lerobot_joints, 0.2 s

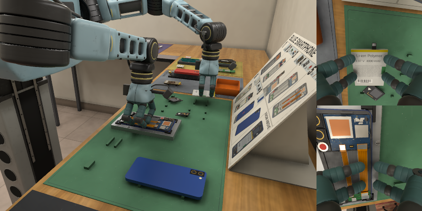R joints 92 17 -104 103 -92 85 -3, 391 -30 12, 0 -16 -99, 0 -99 16, 12, tips 19 -14 109, 19 15 109, -19 14 109, -19 -14 108. L joints 107 40 -123 83 -74 70 -48, 544 246 35, 0 0 -100, 10 -100 0, 44, tips 19 30 114, 19 -30 115, -19 -30 115, -19 30 115. Torso joints 655. Base. Camera 619 -554 349, -28 86 -42, 95 32 2
{"right_j1.pos": 91.9, "right_j2.pos": 16.7, "right_j3.pos": -104.2, "right_j4.pos": 103.4, "right_j5.pos": -92.4, "right_j6.pos": 85.3, "right_j7.pos": -3.4, "right_grip.pos": 11, "right_thumb_x.pos": 18.6, "right_thumb_y.pos": -13.9, "right_thumb_z.pos": 108.5, "right_index_x.pos": 18.6, "right_index_y.pos": 14.5, "right_index_z.pos": 109.3, "right_middle_x.pos": -18.6, "right_middle_y.pos": 14.0, "right_middle_z.pos": 109.0, "right_ring_x.pos": -18.6, "right_ring_y.pos": -13.7, "right_ring_z.pos": 108.3, "left_j1.pos": 106.5, "left_j2.pos": 40.0, "left_j3.pos": -122.6, "left_j4.pos": 82.6, "left_j5.pos": -74.1, "left_j6.pos": 70.3, "left_j7.pos": -48.1, "left_grip.pos": 39, "left_thumb_x.pos": 18.6, "left_thumb_y.pos": 30.1, "left_thumb_z.pos": 114.5, "left_index_x.pos": 18.6, "left_index_y.pos": -29.9, "left_index_z.pos": 115.0, "left_middle_x.pos": -18.6, "left_middle_y.pos": -29.7, "left_middle_z.pos": 115.2, "left_ring_x.pos": -18.6, "left_ring_y.pos": 30.3, "left_ring_z.pos": 115.2, "t1.pos": 655.3, "forward.pos": 0.0, "left.pos": 0.0, "turn_left.pos": 0.0}

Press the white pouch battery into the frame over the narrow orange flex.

{"right_j1.pos": 91.1, "right_j2.pos": 16.5, "right_j3.pos": -104.9, "right_j4.pos": 102.9, "right_j5.pos": -93.3, "right_j6.pos": 84.6, "right_j7.pos": -3.5, "right_grip.pos": 11, "right_thumb_x.pos": 18.6, "right_thumb_y.pos": -14.2, "right_thumb_z.pos": 109.1, "right_index_x.pos": 18.6, "right_index_y.pos": 14.1, "right_index_z.pos": 108.9, "right_middle_x.pos": -18.6, "right_middle_y.pos": 14.7, "right_middle_z.pos": 108.8, "right_ring_x.pos": -18.6, "right_ring_y.pos": -14.5, "right_ring_z.pos": 109.2, "left_j1.pos": 106.4, "left_j2.pos": 39.8, "left_j3.pos": -122.6, "left_j4.pos": 82.3, "left_j5.pos": -74.0, "left_j6.pos": 70.3, "left_j7.pos": -48.2, "left_grip.pos": 26, "left_thumb_x.pos": 18.6, "left_thumb_y.pos": 27.2, "left_thumb_z.pos": 113.9, "left_index_x.pos": 18.6, "left_index_y.pos": -25.5, "left_index_z.pos": 114.1, "left_middle_x.pos": -18.6, "left_middle_y.pos": -26.4, "left_middle_z.pos": 114.4, "left_ring_x.pos": -18.6, "left_ring_y.pos": 26.6, "left_ring_z.pos": 114.9, "t1.pos": 655.2, "forward.pos": 0.0, "left.pos": 0.0, "turn_left.pos": 0.0}
